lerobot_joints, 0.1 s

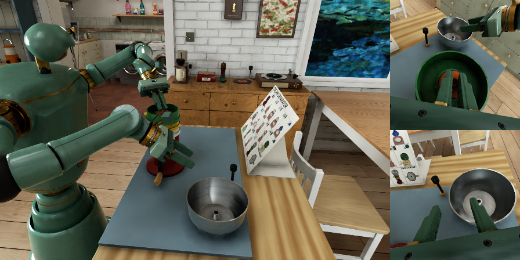R joints 105 51 -87 109 -150 72 39, 654 -209 203, 78 14 -60, 17 -99 -1, 50. L joints 132 39 -104 117 -105 43 24, 528 12 275, 46 -65 -61, -81 -59 1, 10. Torso joints 239. Base. Camera 720 -783 593, -8 89 -45, 100 9 1
{"right_j1.pos": 104.7, "right_j2.pos": 51.3, "right_j3.pos": -86.9, "right_j4.pos": 109.3, "right_j5.pos": -149.5, "right_j6.pos": 71.5, "right_j7.pos": 38.7, "right_grip.pos": 46, "left_j1.pos": 131.7, "left_j2.pos": 38.8, "left_j3.pos": -104.1, "left_j4.pos": 116.8, "left_j5.pos": -104.9, "left_j6.pos": 42.6, "left_j7.pos": 23.6, "left_grip.pos": 9, "t1.pos": 238.7, "forward.pos": 0.0, "left.pos": 0.0, "turn_left.pos": 0.0}

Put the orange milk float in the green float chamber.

{"right_j1.pos": 104.7, "right_j2.pos": 51.3, "right_j3.pos": -86.9, "right_j4.pos": 109.3, "right_j5.pos": -149.5, "right_j6.pos": 71.5, "right_j7.pos": 38.7, "right_grip.pos": 46, "left_j1.pos": 131.7, "left_j2.pos": 38.7, "left_j3.pos": -104.1, "left_j4.pos": 116.8, "left_j5.pos": -105.1, "left_j6.pos": 42.6, "left_j7.pos": 23.8, "left_grip.pos": 27, "t1.pos": 238.7, "forward.pos": 0.0, "left.pos": 0.1, "turn_left.pos": 0.0}
